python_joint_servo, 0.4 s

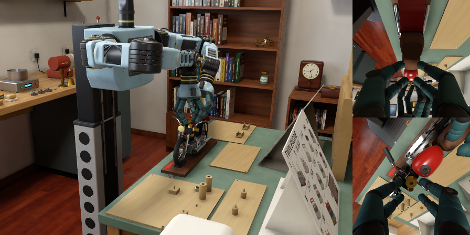R joints 95 29 -100 123 85 -88 51, 350 -76 979, 10 -10 -99, 73 69 0, 30, tips 18 -23 131, 19 23 131, -19 23 131, -19 -23 131. L joints 80 63 -97 133 -89 45 63, 338 45 972, 1 -62 -79, 100 1 1, 22, tips 18 19 130, 19 -20 130, -19 -13 128, -19 13 128. Torso joints 736. Base. Camera 803 -1242 1370, -38 88 -29, 91 40 2
right.servo_j([1.651, 0.500, -1.738, 2.140, 1.475, -1.540, 0.886])
right.gripper.move(0.030)
right.move_thumb(0.018, -0.023, 0.131)
right.move_index(0.019, 0.023, 0.131)
right.move_middle(-0.019, 0.023, 0.131)
right.move_ring(-0.019, -0.023, 0.131)
left.servo_j([1.388, 1.103, -1.696, 2.315, -1.545, 0.786, 1.105])
left.gripper.move(0.022)
left.move_thumb(0.018, 0.019, 0.130)
left.move_index(0.019, -0.020, 0.130)
left.move_middle(-0.019, -0.013, 0.128)
left.move_ring(-0.019, 0.013, 0.128)
torso.move(0.736)
base.move(0.000, 0.000, 0.000)

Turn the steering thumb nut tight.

right.servo_j([1.654, 0.502, -1.738, 2.140, 1.476, -1.537, 0.858])
right.gripper.move(0.024)
right.move_thumb(0.018, -0.018, 0.131)
right.move_index(0.019, 0.017, 0.131)
right.move_middle(-0.019, 0.018, 0.131)
right.move_ring(-0.019, -0.018, 0.131)
left.servo_j([1.379, 1.100, -1.702, 2.307, -1.548, 0.778, 1.097])
left.gripper.move(0.007)
left.move_thumb(0.018, 0.015, 0.129)
left.move_index(0.017, -0.014, 0.129)
left.move_middle(-0.019, -0.012, 0.128)
left.move_ring(-0.019, 0.012, 0.128)
torso.move(0.735)
